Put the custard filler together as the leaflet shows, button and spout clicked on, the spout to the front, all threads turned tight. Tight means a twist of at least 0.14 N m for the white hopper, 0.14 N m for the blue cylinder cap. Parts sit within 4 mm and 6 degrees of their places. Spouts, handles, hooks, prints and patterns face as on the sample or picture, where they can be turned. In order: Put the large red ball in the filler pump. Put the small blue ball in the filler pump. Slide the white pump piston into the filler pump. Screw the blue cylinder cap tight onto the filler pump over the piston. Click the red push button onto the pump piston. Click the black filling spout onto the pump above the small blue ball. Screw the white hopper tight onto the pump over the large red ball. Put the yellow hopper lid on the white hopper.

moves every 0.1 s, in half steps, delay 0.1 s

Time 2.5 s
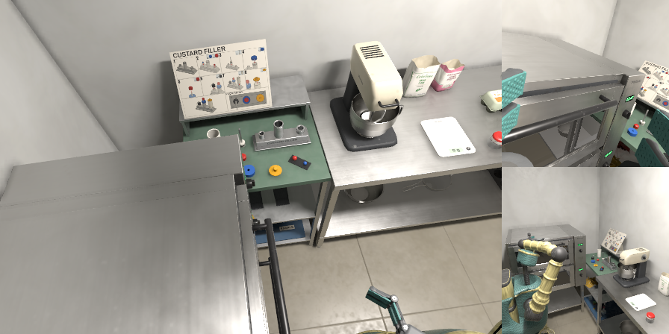C556 R543685283420510559559506580112e686674320

hold
R500498500
R500494500e500494500
R500486500e500486500
R499480498e500478500
R499474498e500472500
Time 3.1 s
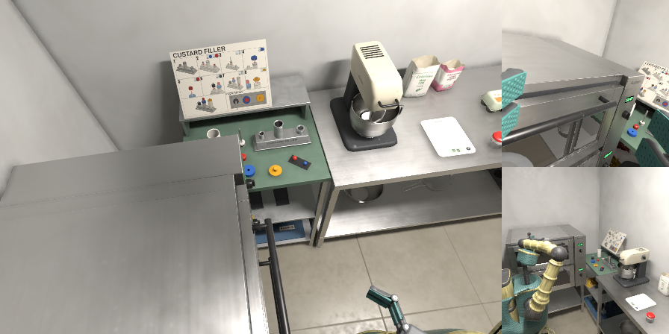C556 R543684283420510559559506580112e686673320

R500466500e500464500
R500460500e500460500
R500456500e500458500
R500450500e502458499
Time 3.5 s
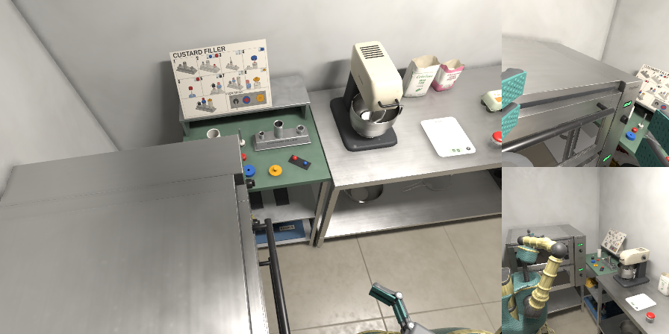C556 R543676283420510559559506580112e686666320

R500450500e502458499
R500454500e500458500
R497458499e500458500
R497460499e500458500
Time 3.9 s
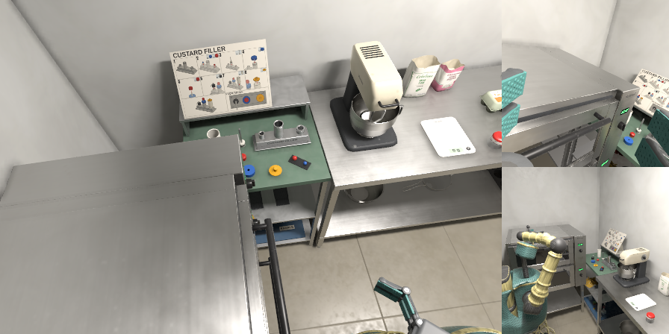C556 R543666283420510559559506580112e686657320

R500460500e500458500
R500458500e500458500
R500456500e500460500
R500460500e500460500
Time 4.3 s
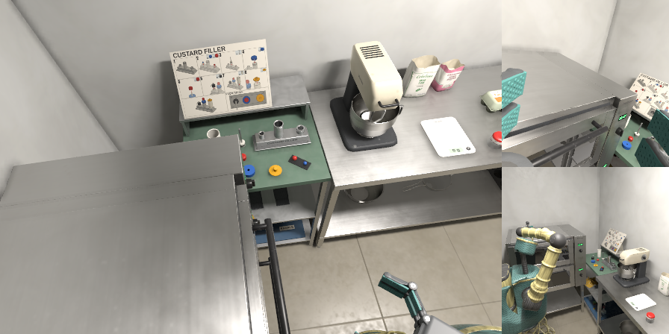C556 R543657283420510559559506580112e686647319

R500462500e500458500
R500460500e500458500
R500458500e500458500
R500456500e500458500
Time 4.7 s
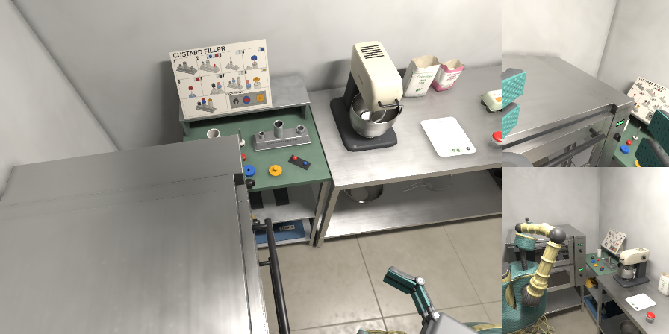C556 R543648283420510559559506580112e686638320

R500458500e500458500
R499460498e500458500
R499458498e500458500
R500458500e500458500
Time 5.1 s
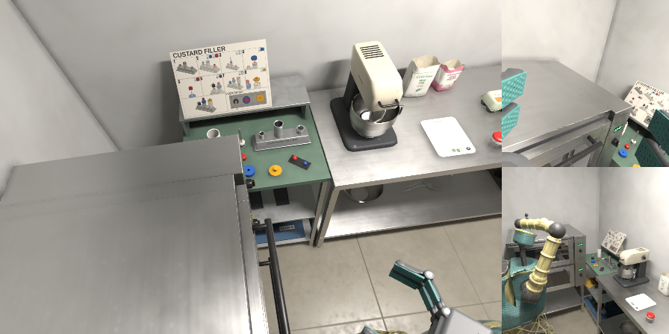C556 R543638283420510559559506580112e686629320

R500458500e500458500
R500458500e500458500
R500460500e500458500
R498460501e500458500
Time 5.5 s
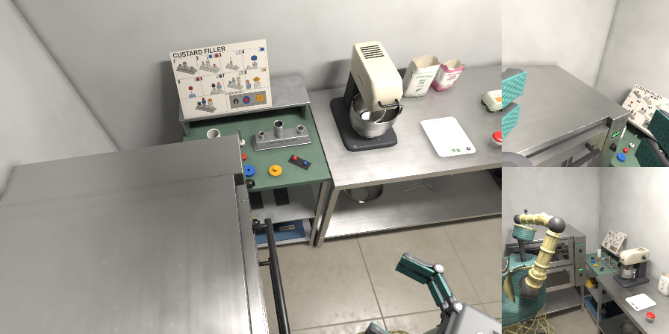C556 R543629283420510559559506580112e686620320

R498456501e500458500
R499458498e500458500
R499458498e500458500
R500460500e500458500
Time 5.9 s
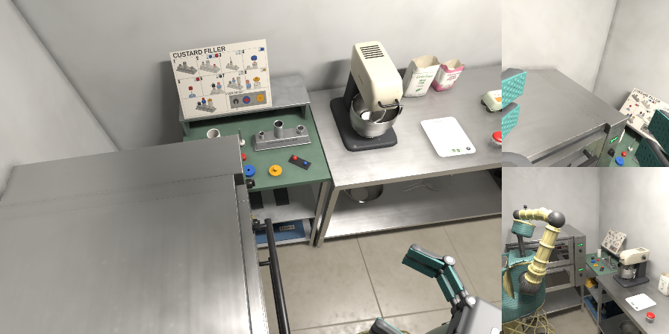C556 R543620283420510559559506580112e686611319

R500460500e500458500
R500456500e500458500
R500458500e500458500
R500458500e500458500
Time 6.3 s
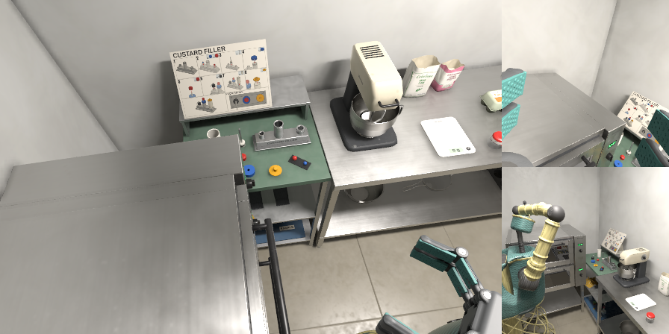C556 R543611283420510559559506580112e686602319

R500458500e500458500
R499458498e500458500
R499458498e500458500
R500458500e500458500
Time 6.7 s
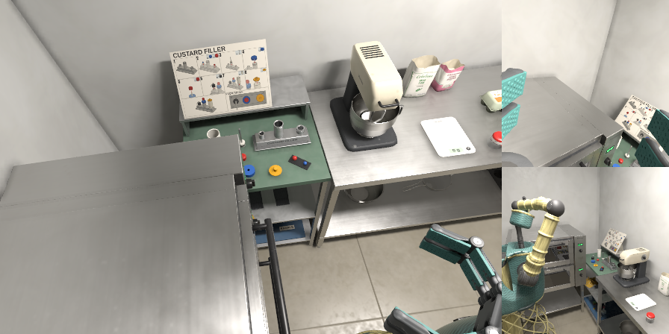C556 R543602283420510559559506580112e686592320

R500460500e500458500
R500466500e498460501
R500474500e497464502
R498480501e498474501
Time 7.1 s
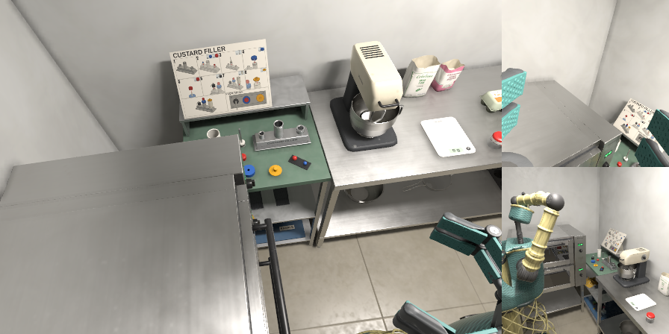C556 R543593283420510559559506580112e686583320

R498488501e500486500
R500494500
hold
hold
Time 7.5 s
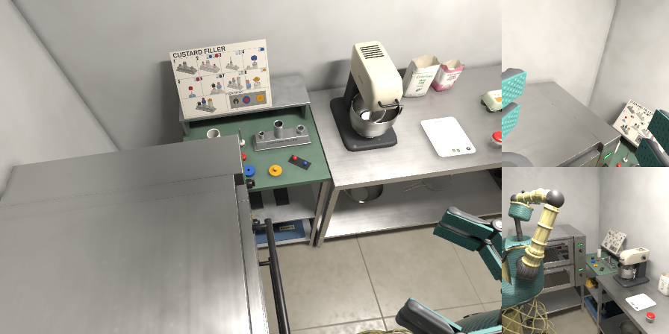C556 R543590283420510559559506580112e686580320

R499498498
hold
hold
B504500503
B513500510
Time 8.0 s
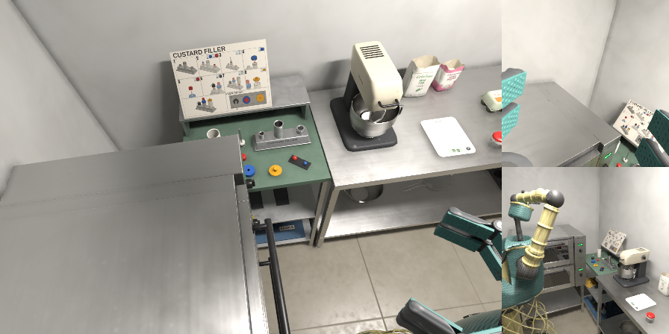C556 R543590282420510559559506580112e686580320

B523500519
B533501528
B543501535
B551502540
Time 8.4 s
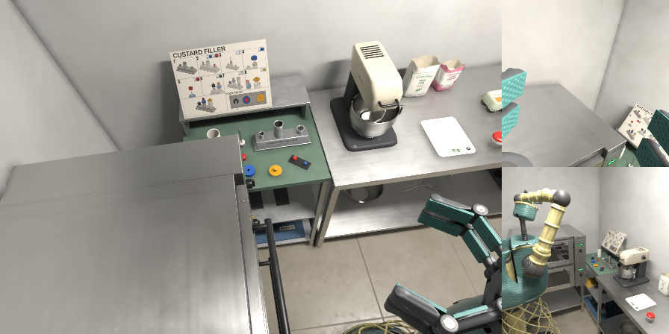C556 R538590288416510553554506584112e680580332

R497500502 B557502546
B562503549
B566503552
B567503552
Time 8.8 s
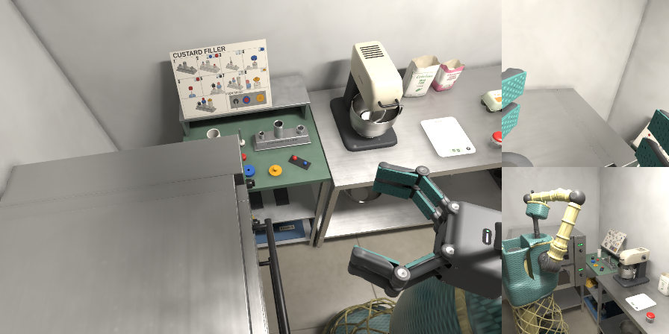C556 R528590299409510541541506591112e663579361

B566503552
B564503551
B560503547
B554502542
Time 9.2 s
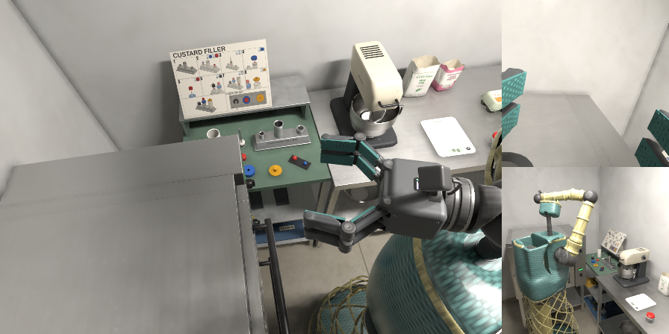C556 R514590310404510526527506596112e637580393

B547502536
B538502531
B528501522
B518501512
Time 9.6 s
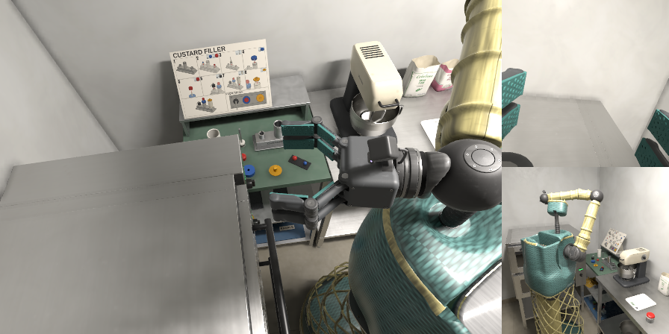C556 R503590316402510515516506599112e616580413

R506498494
hold
hold
hold
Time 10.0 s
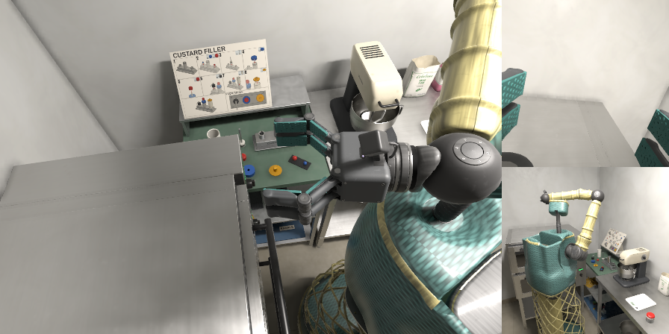C556 R502590317402510514515506599112e612580417

hold
hold
R502500499
hold
